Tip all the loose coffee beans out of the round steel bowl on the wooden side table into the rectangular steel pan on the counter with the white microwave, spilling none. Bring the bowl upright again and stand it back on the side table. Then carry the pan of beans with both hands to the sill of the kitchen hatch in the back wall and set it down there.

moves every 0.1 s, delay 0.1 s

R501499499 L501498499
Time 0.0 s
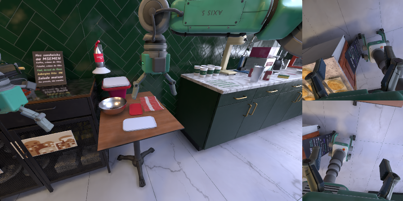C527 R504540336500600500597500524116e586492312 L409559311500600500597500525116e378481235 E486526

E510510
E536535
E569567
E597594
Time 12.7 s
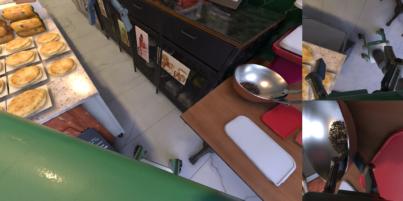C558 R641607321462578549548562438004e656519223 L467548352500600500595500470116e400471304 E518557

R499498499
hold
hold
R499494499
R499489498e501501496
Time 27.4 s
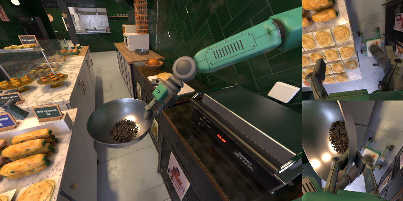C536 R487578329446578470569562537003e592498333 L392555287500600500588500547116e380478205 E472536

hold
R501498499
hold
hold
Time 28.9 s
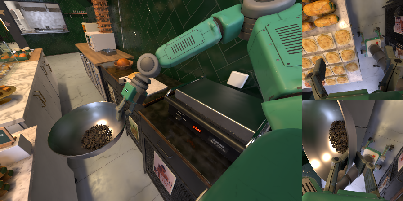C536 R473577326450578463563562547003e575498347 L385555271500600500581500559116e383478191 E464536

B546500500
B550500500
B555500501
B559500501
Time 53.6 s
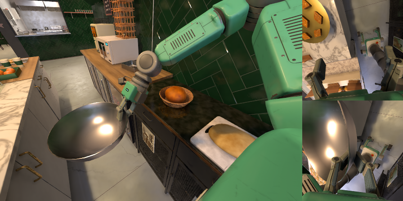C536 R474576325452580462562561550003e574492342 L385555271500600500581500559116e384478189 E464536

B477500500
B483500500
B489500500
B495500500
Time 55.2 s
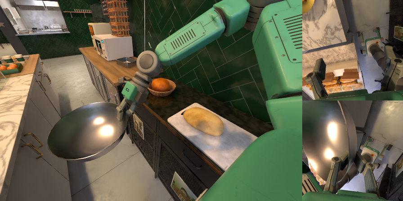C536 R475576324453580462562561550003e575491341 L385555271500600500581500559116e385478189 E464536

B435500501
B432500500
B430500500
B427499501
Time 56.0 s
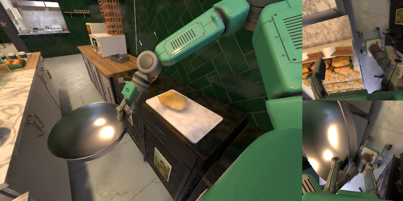C536 R475576324452580462562561550003e575492341 L385555271500600500581500559116e385478189 E464536

B421500501
B421499501
B423499500
B424499500
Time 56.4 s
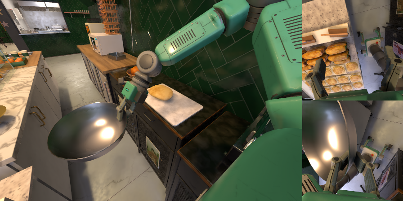C536 R475576324452580462562561550003e572492345 L385555271500600500581500559116e382478192 E464536

B426500500
B427500501
B430499501
B433499501
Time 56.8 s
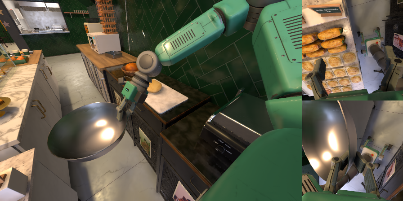C536 R474576324452580462562561550003e572492344 L385555271500600500581500559116e382478192 E464536

B437499500
B440500500
B445500500
B449500501
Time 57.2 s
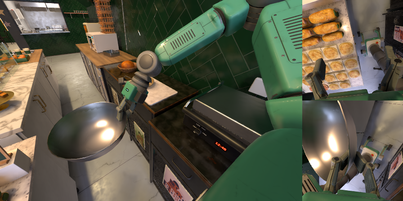C536 R474576325452580462562561550003e574492341 L385555271500600500581500559116e384478189 E464536

B454500501
B459500500
B465500500
B471499500
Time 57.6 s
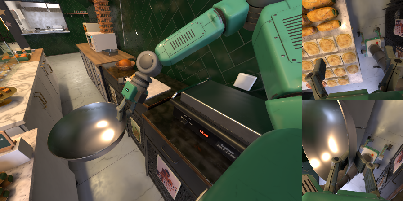C536 R474576325452580463562561550003e574492342 L385555271500600500581500559116e384478189 E464536

B476499500
B482500500
B488500500
B494500500
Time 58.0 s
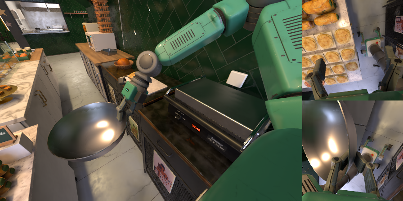C536 R474576325452580462562561550003e574492342 L385555271500600500581500559116e384478190 E464536

hold
hold
hold
hold
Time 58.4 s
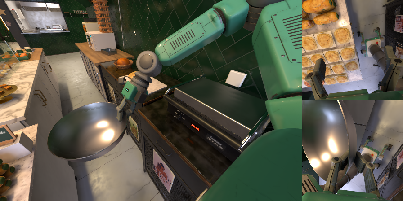C536 R474576324453580462562561550003e574492341 L385555271500600500581500559116e385478189 E464536

hold
hold
hold
hold
B495500497
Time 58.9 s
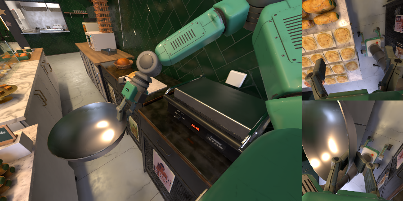C536 R475576324452580462562561550003e575492341 L385555271500600500581500559116e385478189 E464536

B485500492
B471500484
B457500477
B446500471
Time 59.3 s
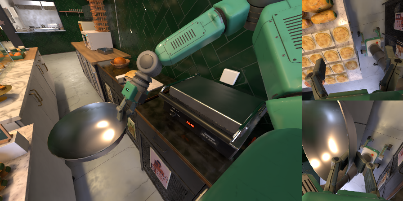C536 R475576324453580462562561550003e576491340 L385555271501600500581500559116e386477187 E464536

B438501467
B435501464
B435501464
B438501466
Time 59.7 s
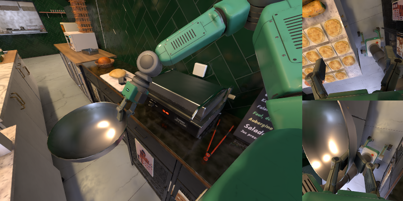C536 R475576324452579462562561550003e574492341 L385555271500600500581500559116e384477188 E464536

B445501470
B455501475
B468500482
B482500490
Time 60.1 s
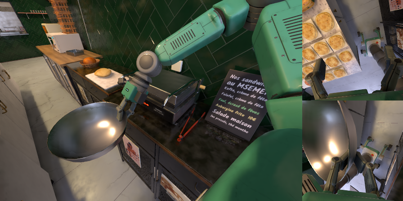C536 R474576325452579463562561550003e573492342 L384555271500600500581500559116e383478190 E464536

B491500494
B488502488
B476505476
B462508463
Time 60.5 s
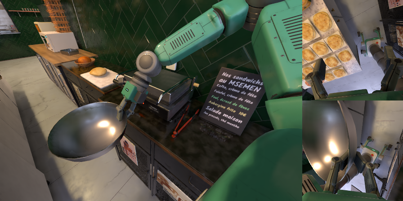C537 R475577324453580462562561549003e576492339 L385556271501600499581500559116e386477187 E464536

B450510452
B442512444
B437514440
B435515438
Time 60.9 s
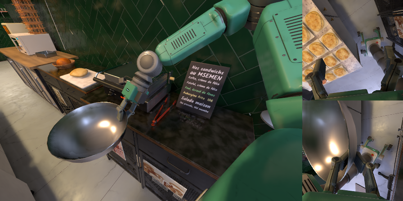C536 R474576324452579462562561550003e574491341 L385555271500600500581500559116e384477188 E464536

B437514439
B442513444
B450511452
B461508462
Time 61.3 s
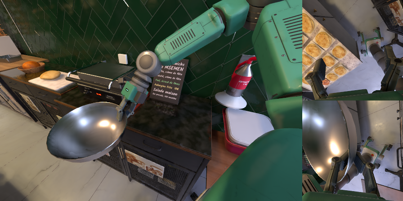C536 R474576324452579463562561550003e570491345 L384555271500600500581500559116e383478189 E464536

B475504475
B488502488
B491500494
B482498491
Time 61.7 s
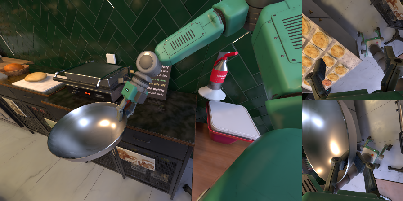C536 R474576325452580463562561550003e574492342 L384555271500600500581500559116e384478190 E464536

B466496484
B452496477
B442496473
B438496470
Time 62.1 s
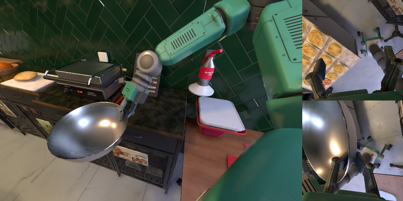C536 R475576324452580462562561550003e575491341 L385555271500600500581500559116e385477188 E464536

B439496471
B444497473
B454497478
B467498484
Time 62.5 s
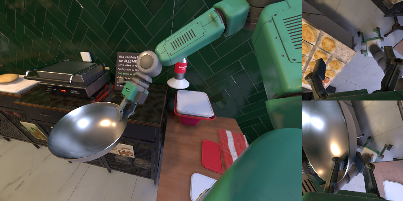C536 R474576325452579462562561550003e573492341 L385555271500600500581500559116e383478189 E464536

B483499492
B490500492
B483499484
B466499471
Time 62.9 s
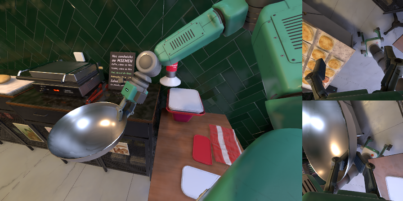C536 R474577324453580462562560550003e575492340 L385556271501600500581500559116e386478188 E464536

B452499460
B446499455
B447499456
B454500462
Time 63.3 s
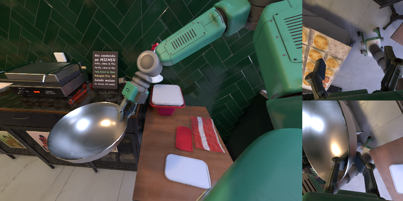C536 R474576324452579463562561550003e574491342 L385554271500600500581500559116e384478189 E464536

B468500473
B486500487
hold
hold
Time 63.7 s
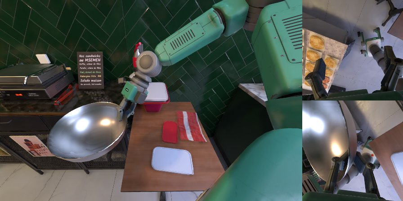C536 R474576325452579463562561550003e573492342 L384555271500600500581500559116e383478189 E464536

hold
hold
hold
hold
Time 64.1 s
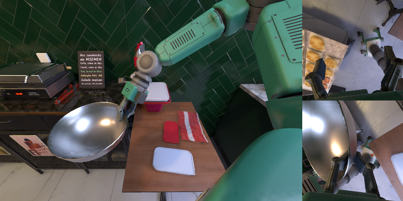C536 R475576324452580462562561550003e574492341 L385555271500600500581500559116e385478189 E464536

hold
hold
hold
hold
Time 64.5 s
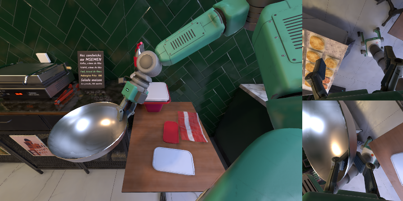C536 R475576324453580462562561550003e575492341 L385555271500600500581500559116e385478189 E464536

R506500502500501501500
R511504506500502501500
R520508511499504501500
R528512516499506501500
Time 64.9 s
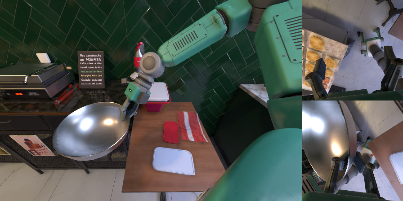C536 R478578327451580464563561548003e579493341 L385555271500600500581500559116e385478189 E464536

R536516521500509500500
R541519524500510500500
R543519526500510500500
R543520526500509500500
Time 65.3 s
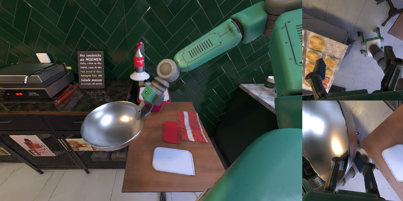C536 R494586337447580471569561539003e593497340 L385555271500600500581500559116e385478189 E464536

R543520526500509500500e536519495
R542521525500510500500e534521494
R540521526500510501500e532521493
R537523526500510501500e527521494
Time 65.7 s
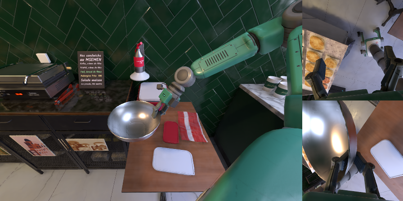C536 R510596348443579478574561530003e607504337 L385555271500600500581500559116e384478189 E464536

R531526527500509500500e519523499
R523530528500508500500e509526506
R514535530500507500500e500529513
R506538531501507500500e494531517
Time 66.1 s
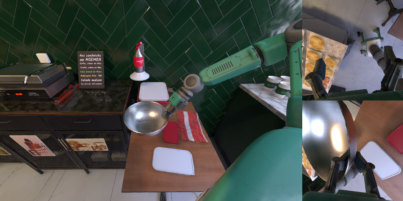C536 R520609360442580484577561521003e611514338 L385555271500600500581500559116e384478189 E464536

R502540530501507500500e490532518
R501540530501507501500e489534517
R501541530500507501500e489537516
R501540531500507501500
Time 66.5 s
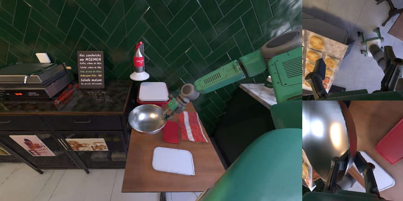C536 R520627373441580490579560513003e607526345 L384555271500600500581500559116e384478188 E464536

R501540530501507501500
R501539529501506501500
R500536525501505501500
R499532520501505501500
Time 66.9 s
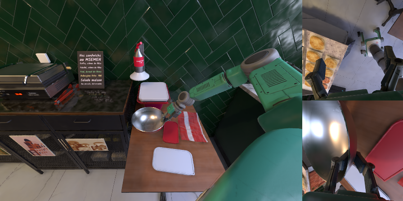C536 R521642384441580494580560507003e602537349 L385555271500600500581500559116e384478188 E464536

R499527512
R499523506
R499518502500501502500
R499513499
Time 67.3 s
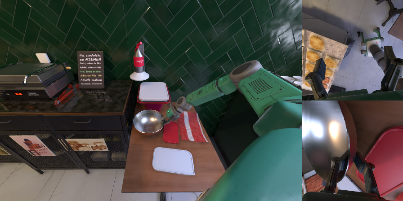C536 R521656389440580497580560504003e596549351 L385555271500600500581500559116e384478188 E464536

R499508498
R499504498501500500540
R500502498
hold
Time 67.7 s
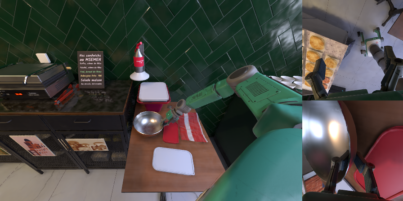C536 R521658389440580498580560504003e596552352 L385555271500600500581500559116e384478188 E464536

hold
hold
R500498499
hold
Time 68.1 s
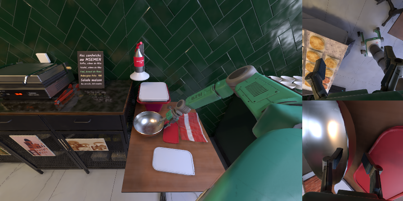C536 R521659389440580498580560504046e595552352 L385555271500600500581500559116e384478188 E464536

hold
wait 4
R499498500
hold
hold
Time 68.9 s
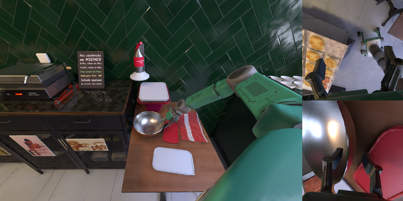C536 R521659389440580498580560504046e595552352 L385555271500600500581500559116e384478188 E464536

hold
R503492498
R506485498
R511475499
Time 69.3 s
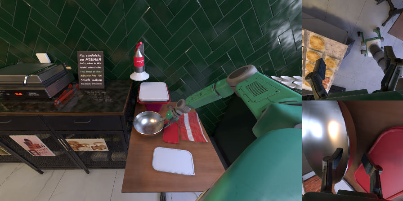C536 R521658389440580498580560504046e596552352 L385555271500600500581500559116e384478188 E464536

R514467498500499500500
R515458496501498498500
R511452493501497497500e516465491
R503448489502495494500e508461493
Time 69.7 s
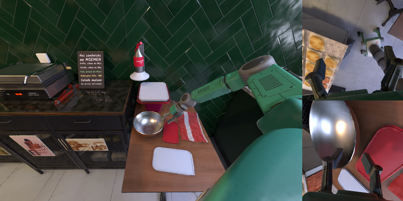C536 R527644388441581498581559506046e602542349 L385555271500600500581500559116e384478188 E464536

R497449484502493492500e500456494
R490449481503491490500
R487450479503490489500
R484450478503489488500
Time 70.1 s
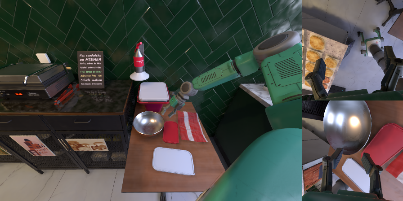C536 R524622381452588495586548518046e602518345 L384555271500600500581500559116e384478188 E464536

R483451476503489488500
R481455472503490489500
R479459469503491490500
R476465465503491490500
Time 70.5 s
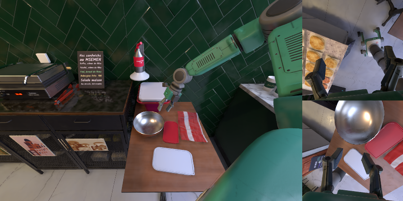C536 R518604371467594494589533532046e590496340 L384555271500600500581500559116e384478188 E464536

R473468462503491491500e463463485
R472470460503492491500e463467483
R472470460502492491500
R472471460502492492500
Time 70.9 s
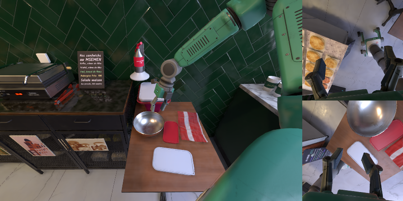C536 R507592356480598496588520543046e575481332 L385555271500600500581500559116e384478189 E464536

R472471460502492492500
R472471460502492492500
R473472461502492492500
R476475465502493493500
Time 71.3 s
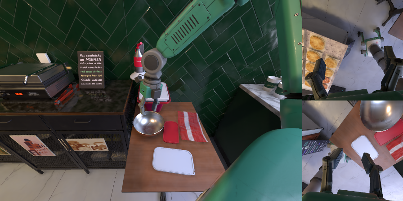C536 R496581340492600498584508554046e561470321 L385555271500600500581500559116e385478189 E464536

R479478470502494494500e478490484
R485483479501496496500
R491489487501497497500
R497495494
